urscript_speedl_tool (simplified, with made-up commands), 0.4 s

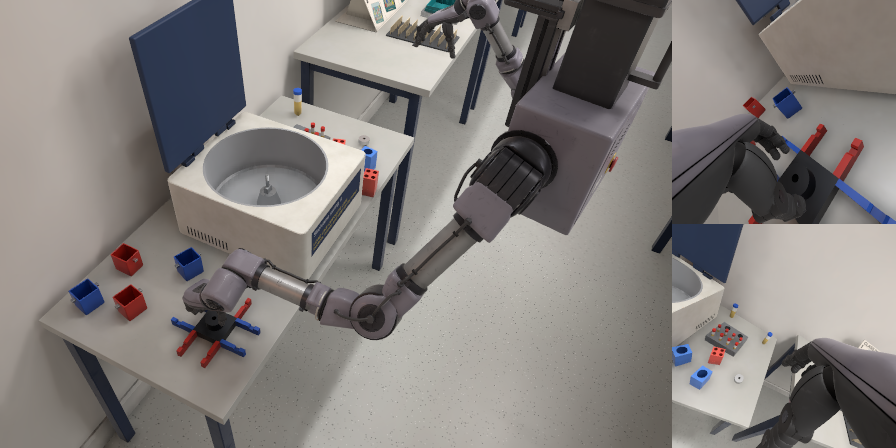R 324 780 1515, 0 100 0, -80 0 60, 96, tips 15 -12 123, 26 105 124, 5 106 125, -16 106 122, -40 102 103. L -260 1110 786, 0 100 0, 69 0 -73, 58, tips 15 -10 124, 24 -83 125, 5 -83 125, -11 -40 66, -27 -38 59. Base. Camera 1183, 3 71 70, 100 -4 0

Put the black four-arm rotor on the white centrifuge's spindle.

right: speedl(in_tool([0.000, 0.000, 0.000, 0.00, 0.00, 0.00]), a=5)
right: rq_move(0)
right: set_thumb([0.000, 0.000, 0.000])
right: set_index([0.000, 0.000, 0.000])
right: set_middle([0.000, 0.000, 0.000])
right: set_ring([0.000, 0.000, 0.000])
right: set_little([0.000, 0.000, 0.000])
left: speedl(in_tool([-0.002, 0.000, 0.003, 0.00, 0.00, 0.00]), a=5)
left: rq_move(93)
left: set_thumb([0.000, 0.000, 0.000])
left: set_index([0.000, -0.002, 0.000])
left: set_middle([0.000, 0.000, 0.000])
left: set_ring([0.000, 0.000, 0.000])
left: set_little([0.000, 0.000, 0.000])
set_base([0.000, 0.000, 0.000])
